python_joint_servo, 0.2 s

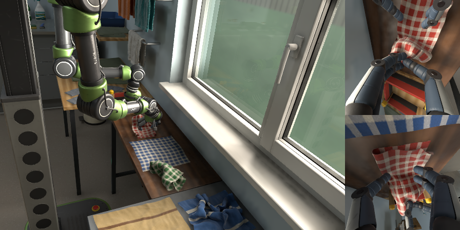R joints -34 1 74 -2 -30 -130, 437 99 42, -7 52 -85, -99 3 10, 49, tips 0 -35 146, 12 32 147, -12 31 147. L joints -8 -10 100 0 -104 8, 428 184 94, 43 3 -90, -90 2 -43, 0, tips 0 9 143, 12 0 145, -12 -2 145. Torso joints 779. Base. Camera -38 -1076 822, 41 77 -48, 90 -42 10
right.servo_j([-0.599, 0.016, 1.287, -0.032, -0.531, -2.263])
right.gripper.move(0.049)
right.move_thumb(0.000, -0.035, 0.146)
right.move_index(0.012, 0.032, 0.147)
right.move_middle(-0.012, 0.031, 0.147)
left.servo_j([-0.148, -0.168, 1.737, -0.005, -1.823, 0.145])
left.gripper.move(0.000)
left.move_thumb(0.000, 0.009, 0.143)
left.move_index(0.012, 0.000, 0.145)
left.move_middle(-0.012, -0.002, 0.145)
torso.move(0.779)
base.move(0.000, 0.000, 0.000)

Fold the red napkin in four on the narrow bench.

right.servo_j([-0.483, -0.126, 1.505, 0.003, -0.611, -2.388])
right.gripper.move(0.047)
right.move_thumb(0.000, -0.032, 0.145)
right.move_index(0.012, 0.032, 0.146)
left.servo_j([-0.271, -0.162, 1.729, -0.071, -1.818, 0.273])
left.move_thumb(0.000, -0.016, 0.128)
left.move_index(0.012, 0.021, 0.132)
left.move_middle(-0.012, 0.017, 0.133)
